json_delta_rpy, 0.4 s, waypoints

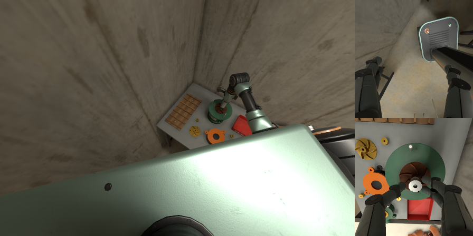R 459 -417 177, -1 0 -100, 72 -69 -1, 32, tips 0 -25 146, 12 24 147, -12 24 146. L 70 275 53, 0 0 -100, -27 -96 0, 126, tips 0 75 146, 12 -74 147, -12 -74 147. Base. Camera 111 -15 867, 42 -10 -90, -23 -97 0

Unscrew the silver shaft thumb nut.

{"right": {"position": {"x": 1.6, "y": 0.0, "z": 0.2}, "rotation": {"roll": -0.4, "pitch": 0.0, "yaw": -54.9}, "grip": 0.25, "thumb": {"thumb_x": 0.0, "thumb_y": -0.1, "thumb_z": 0.0}, "index": {"index_x": 0.0, "index_y": 0.3, "index_z": -0.1}, "middle": {"middle_x": 0.0, "middle_y": 0.1, "middle_z": -0.1}}, "left": {"position": {"x": 0.1, "y": 0.0, "z": 0.0}, "thumb": {"thumb_x": 0.0, "thumb_y": 0.2, "thumb_z": -0.1}, "index": {"index_x": 0.0, "index_y": -0.5, "index_z": -0.2}, "middle": {"middle_x": 0.0, "middle_y": -0.1, "middle_z": -0.1}}}
